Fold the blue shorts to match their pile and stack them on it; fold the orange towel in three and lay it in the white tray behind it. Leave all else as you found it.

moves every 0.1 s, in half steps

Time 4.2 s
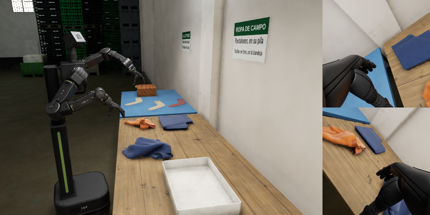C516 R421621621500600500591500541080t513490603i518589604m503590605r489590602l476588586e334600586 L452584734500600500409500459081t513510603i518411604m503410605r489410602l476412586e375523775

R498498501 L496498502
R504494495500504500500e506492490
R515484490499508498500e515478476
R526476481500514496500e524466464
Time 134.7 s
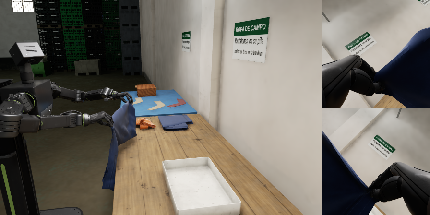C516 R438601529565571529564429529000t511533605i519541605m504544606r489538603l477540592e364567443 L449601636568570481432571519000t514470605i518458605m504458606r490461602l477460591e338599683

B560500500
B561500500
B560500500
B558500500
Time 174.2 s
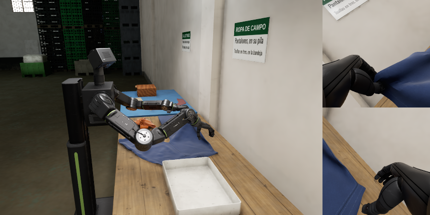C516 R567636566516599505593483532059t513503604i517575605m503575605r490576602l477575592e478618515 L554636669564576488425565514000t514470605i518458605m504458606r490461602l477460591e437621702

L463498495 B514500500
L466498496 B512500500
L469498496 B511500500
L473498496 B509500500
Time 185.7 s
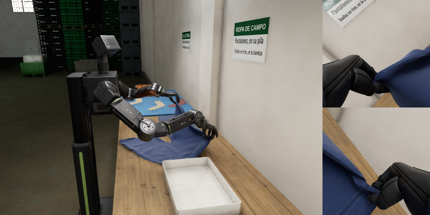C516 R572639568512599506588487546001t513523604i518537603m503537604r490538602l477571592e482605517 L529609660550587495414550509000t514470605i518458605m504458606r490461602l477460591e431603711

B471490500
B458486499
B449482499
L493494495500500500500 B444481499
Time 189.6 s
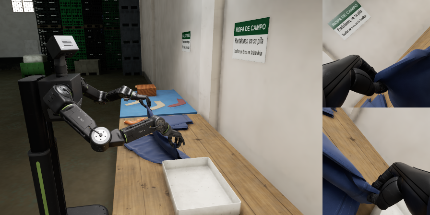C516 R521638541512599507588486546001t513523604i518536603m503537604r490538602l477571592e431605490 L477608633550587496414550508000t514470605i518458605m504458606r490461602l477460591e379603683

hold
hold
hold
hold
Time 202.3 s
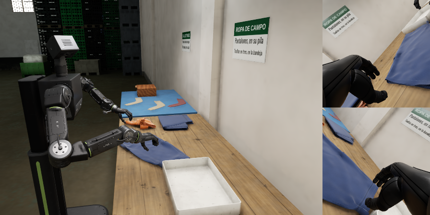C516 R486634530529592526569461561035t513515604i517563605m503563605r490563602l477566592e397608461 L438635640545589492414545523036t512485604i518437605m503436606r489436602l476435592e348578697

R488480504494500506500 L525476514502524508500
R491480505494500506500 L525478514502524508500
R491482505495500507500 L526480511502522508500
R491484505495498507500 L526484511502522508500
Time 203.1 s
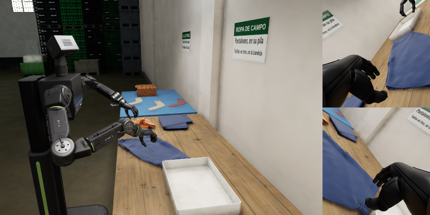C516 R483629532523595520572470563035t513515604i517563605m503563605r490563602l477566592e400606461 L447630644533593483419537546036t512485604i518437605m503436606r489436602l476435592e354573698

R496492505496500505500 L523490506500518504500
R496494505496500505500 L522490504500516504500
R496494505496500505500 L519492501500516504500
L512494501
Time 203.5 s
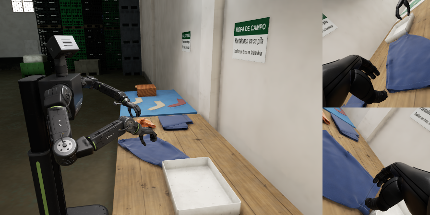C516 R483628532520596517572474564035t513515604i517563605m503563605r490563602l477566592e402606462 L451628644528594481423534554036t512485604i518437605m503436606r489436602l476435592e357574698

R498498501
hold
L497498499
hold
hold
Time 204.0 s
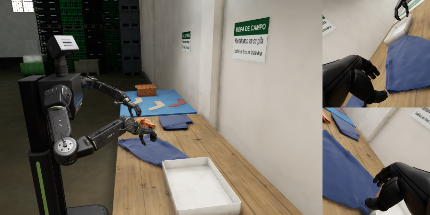C516 R483628533520597517572474564035t513515604i517563605m503563605r490563602l477566592e403606462 L452628644528594480424534555036t512485604i518437605m503436606r489436602l476435592e358575698

B501502497
B503508489
B505516477
B508524464
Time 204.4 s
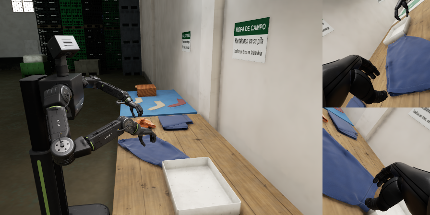C516 R482628530520597516575474560035t513515604i517563605m503563605r490563602l477566592e400606464 L456628643527594479426534558036t512485604i518437605m503436606r489436602l476435592e363575701

B512531453
B515538443
B517543435
B519547429
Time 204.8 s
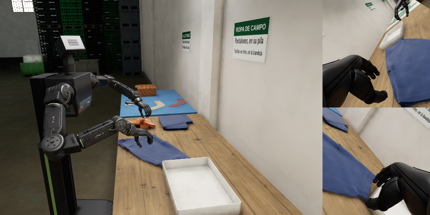C516 R478628525523597512585474546035t513515604i517563605m503563605r490563602l477566592e386606473 L472628641523594475437534570036t512485604i518437605m503436606r489436602l476435592e389575713

B521550425
B521552422
B521551422
B520550424
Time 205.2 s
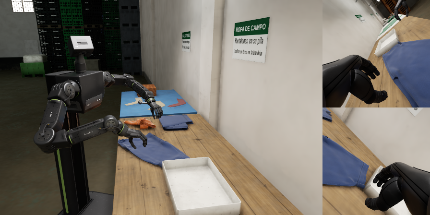C516 R471628520525597506593474526035t513515604i517563605m503563605r490563602l477566592e370606489 L492628634516594470455534583036t512485604i518437605m503436606r489436602l476435592e427575722

B519547429
B517543435
B515537444
B512531453
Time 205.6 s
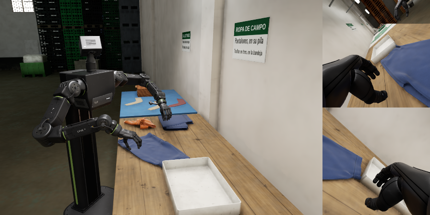C516 R465628516526597502596474508035t513515604i517563605m503563605r490563602l477566592e359606506 L507628625510594467471534589036t512485604i518437605m503436606r489436602l476435592e461575723

B509524464
B506516476
B503507489
hold
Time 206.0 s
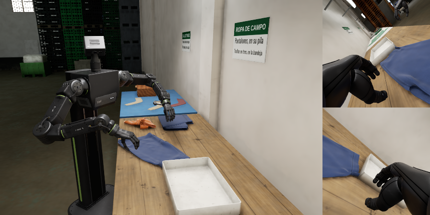C516 R463628515526597500597474502035t513515604i517563605m503563605r490563602l477566592e355606513 L511628621509594467477534591036t512485604i518437605m503436606r489436602l476435592e474574722

hold
hold
hold
hold
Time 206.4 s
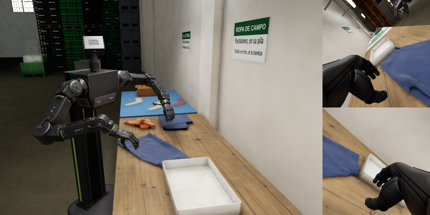C516 R463628515526597500597474502035t513515604i517563605m503563605r490563602l477566592e356606513 L511628621509594467477534591036t512485604i518437605m503436606r489436602l476435592e474575722

R498502513500496500500t500495500i500505500m500505500r500505500l500504500 L501502497502506499500t500504500i500495500m500496500r500495500l500495500
R496506522500494500500t500490500i500510500m500511500r500511500l500510499 L499506494504512498500t500510500i500490500m500490500r500490500l500490500
R494510531500490500500t500485500i500515500m500515500r500514500l500513498 L499508489506518499500t500512500i500489500m500488500r500488500l501489499
R495512537499490503500t500486500i500513500m500513500r500513500l500511497 L500510487506520499500t500509500i500492500l501493499
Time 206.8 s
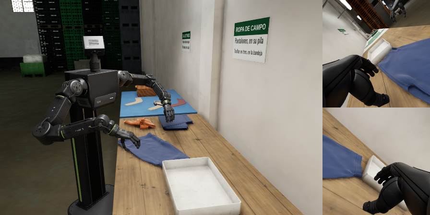C516 R462629519526597501596474506057t513505605i517575605m503575606r490575602l477577591e356607513 L511629620507595469483532593055t512494604i518427605m503427606r489426602l477424591e475576720

R496512539499488503500 L501510486506524499500
R496512543499488503500r500504500l500503499 L500512484507524496500
R495514546499486503500 L500512484507526496500
R494516548501486502500 L500514484509528495500
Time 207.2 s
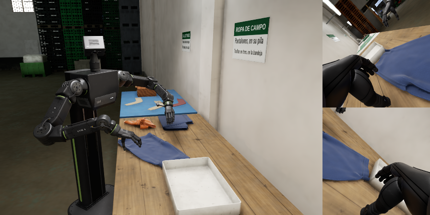C516 R462632526524597502596476513069t512498604i517580605m503580605r490581602l477581589e356608514 L511632617504596472498528596060t512497604i518425605m503424606r489424602l477423591e478580716

R494514548501484502500 L502514483510528497500
R493516551501484502500 L501516481510530497500
R494516553499484503500 L501516481510530497500
R495516555499484503500 L501516481509530495500
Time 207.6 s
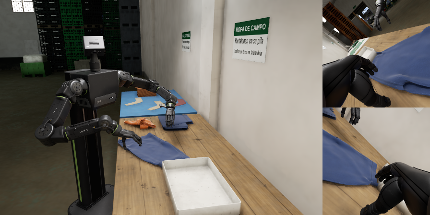C516 R461635535522597504595477522069t512498604i517580605m503580605r490581602l476582589e357610515 L512635614501597477516523596060t512497604i518425605m503424606r489424602l477423591e481585710

R493516556499484503500 L501516481510530497500
R493516556499484503500 L500516479510532497500
R493518556499484503500 L500516479510532497500
R493518556501484502500 L500518479509532495500
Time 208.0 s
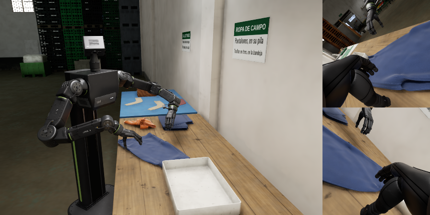C516 R460638544520598505593479531069t512498604i517580605m503580605r490581602l476582589e358612517 L512638610499598482534517593060t512497604i518425605m503424606r489424602l477423591e485589703

R493518556501482502500 L501516481509532495500
R493516556501482502500 L501516481512532496500
R495516555499484503500 L501516481512530496500
R494516553499484503500 L501516481510530497500
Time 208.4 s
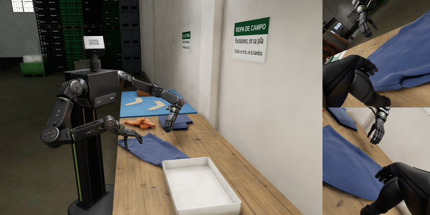C516 R459641554518598507589480540069t512498604i517580605m503580605r490581602l476582589e360615519 L513641607498599489551511585060t512497604i518425605m503424606r489424602l477423591e488592694

R494516553499484503500 L501516481510530497500
R494514548501486502500 L501514481509528495500e519500447
R494514548501486502500 L500514482509526495500e519490451
R495514546500486500500 L500514482507526496500e518484454
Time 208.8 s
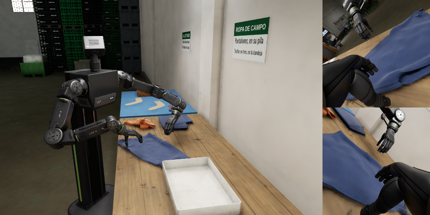C516 R458644562516598509586481548069t512498604i517580605m503580605r490581602l476582589e363617521 L513644604499600494565505576060t512497604i518425605m503424606r489424602l477423591e491592685

R494514544498486501500 L499512485508524498500e518486452
R495512541499488503500 L500512487508524498500e514488454
R495510537499490503500 L500510487507522496500e513490457
R497508533501490502500 L501508488505518497500e510490463
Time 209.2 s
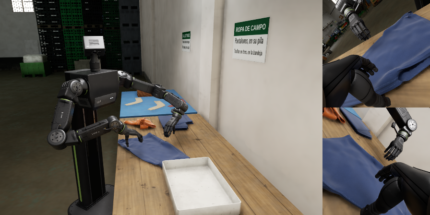C516 R458646569514599509582483554069t512498604i517580605m503580605r490581602l476582589e365620523 L514647602499600498575502566060t512497604i518425605m503424606r489424602l477423591e494590678

R496506522 L499504494504512498500
hold
L497500499
hold
hold
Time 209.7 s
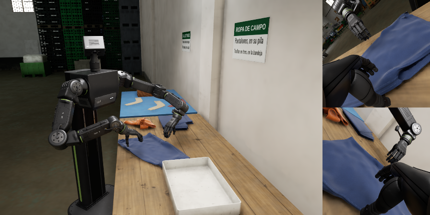C516 R458647571514598510581483556069t512498604i517580605m503580605r490581602l476582589e366620524 L514647601500600500577500563060t512497604i518425605m503424606r489424602l477423591e495589675

L498498501
R500502500501500497500t500505500i500495500m500496500r500495500l500496502 L498502501498498501500t500494500i500505500m500505500r500505500l500505501
R498506496503500496500t500509501i500495501m500498500 L499508503496498505500
R499512494503500494500t500502500i500498500r500498500l500498501 L497514504493496508500t500494500i500505500m500505500r500505500l500505500e498504501
R497518490505500493500t500504500i500497500m500499500r500499500l500499501 L497520504490494510500t500498500i500501500m500501500r500504500e498504501
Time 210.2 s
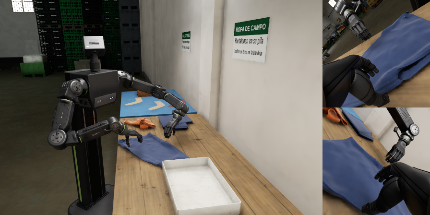C516 R458648570516598511581481555060t513504605i517576606m503578605r490576602l476578591e365620524 L514648601497600498576504564051t512492604i518429605m503429606r489428602l477428592e494590675

R497522490506500490500t501513500i500492500m500496500 L497526504489492513500t501493500i500504500m500502500e496508500
R497526490508500489500t500502500i500499500m500499500 L498530505487492514500t500499500i500502500m500502500
R496530493507500487500t500497500i500502500m500499500 L496532505487492514500t500495500i500503500
R497534495508500489500 L497534504487492514500t500502500i500499500
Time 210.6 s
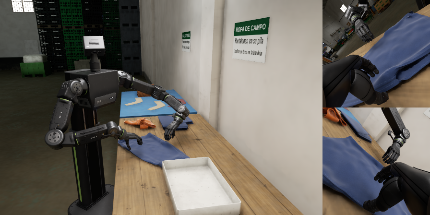C516 R458652569522596515579473555054t513507605i517573606m503576606r490576602l476578591e361620524 L513653602490599490573514567045t513489604i518432605m503431606r489431602l477429591e493592675

R498534496504500491500 L499536503490494510500i500499500
R497536499 L498538501494496506500i500499500
R497536499 L498536501
R498534501 L498532501
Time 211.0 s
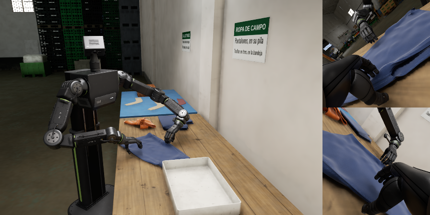C516 R458658568525595517578469554060t513503605i517575605m503576605r490576602l476578591e359620525 L513660602485598485570521568046t513490604i518431605m503431606r489431602l477429591e492596673

R498526501 L498524501500500500500
L496514502
hold
L498510501
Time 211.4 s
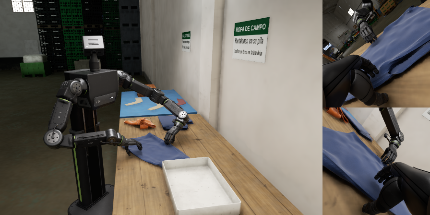C516 R457661568525595517578470554058t512505605i517575605m503576605r490576602l476578591e359621525 L513662602486598485570520568046t512490604i518431605m503431606r489431602l477429591e491597672

hold
hold
Rt501497500
hold
R501508502t500503500i500496500m500495500r500495500l501492501 L497508499t500495501i500505500m500505500r500505500l500506500
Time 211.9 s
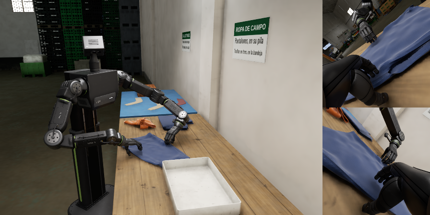C516 R458661568525596517579470554058t513504605i517575605m503576606r490576602l476577591e359621525 L513662602486598486570520568046t513489604i518431605m503431606r489431602l477429591e491597672

R502504504 L495504498
R505502504t500504500i500496500m500495500r500495500 L493502495i500505500m500506499r500505500l500506500
R508502507i500495500m500495500r500495500l500496500 L492504493i500505500m500506500r500505500l500506500
R508504507t500505500m500495500r500495500l500496500 L492504493i500505500m500505500r500505500l500506500
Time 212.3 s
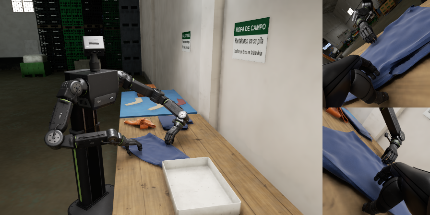C516 R458661569525595517579470554051t513506605i517570605m503569606r490570602l477568592e360621526 L513662601486598486570520568038t513488605i517438605m503438605r489438602l477437591e491597672

R506504506t500505500i500495500m500495500r500495500l500496500 L490504494t500495499i500505500m500505500r500505500l500506500
R506504506t500505500i500495500m500495500r500495500l500496500 L490504494i500505500m500505500r500505500l500505500
R506504506t500505500i500495500m500494500r500495500l500496500 L490504494t500494500i500505500m500505500r500505500l500505500
R506506506t500505500i500495500m500494500r500495500l500496500 L493502495t500495500i500505500m500505500r500505500l500505500
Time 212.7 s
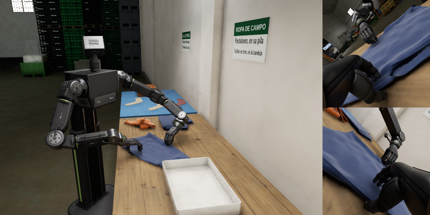C516 R459661569525595517578470554040t512510604i517564605m503563606r490564602l477563592e361622526 L512662600486598486570520568028t513484604i517444605m503444605r489444602l477444591e491598672

R506506506t500505500i500495500m500494500r500495500l500496500 L491500496i500505500m500505500r500505500l500504500
R506506506t500505500i500495500m500494500r500495500l500495500 L491500496t500494500i500505500m500505500r500505500l500504500
R506506506t500505500i500494500m500494500r500495500l500495500 L493500495t500495500i500505500m500505500r500505500l500504500
R506506506t500505500i500494500m500494500r500495500l500495500 L493500495t500495500i500505500m500506500r500505500l500504500
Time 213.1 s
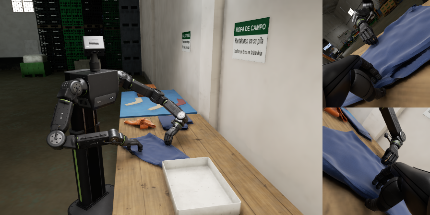C516 R461661570525595517578470554029t512515604i517558606m503555606r490558602l477558592e362622527 L510662599485598485570521568016t513479605i517450605m503450606r489450602l477449591e491598672

R506506508t500505500i500494500m500494500r500495500l500495500 L493498495t500494500i500505500m500506500r500505500l500504500
R506506508t500505501i500494500m500494500r500495500l500495500 L493498495t500494500i500505500m500506500r500505500l500504500
R506506508i500494500m500494500r500495500l500495500 L493498495t500494500i500506500m500506500r500505500l500504500
R506504506t500504501i500494500m500494500r500495500l500495500 Lt500494500i500506500m500506500r500505500l500504500
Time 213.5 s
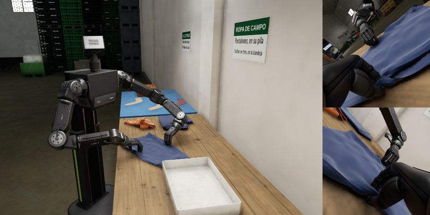C516 R462662571525595517578470554017t512519605i517551606m503549606r490552602l477552592e363623528 L509662598485598485570521568007t512475605i518455606m503456606r489455602l477454591e491598672

R506504506t500506500i500494500m500494500r500495500l500495500 L496500497t500493499i500507498m500507499r500505500l500505500
R506504508t500508499i500494499m500493499r500495500l500495500 L497500499t500491499i500506498r500505500l500505500
R506504508t500509499i500493499m500493499r500495500l500495500 Lt501492499r500504500l500505500
R506502508t500504499i500493499m500492498r500495500l500494500 Lt502483495i499506498m501505497
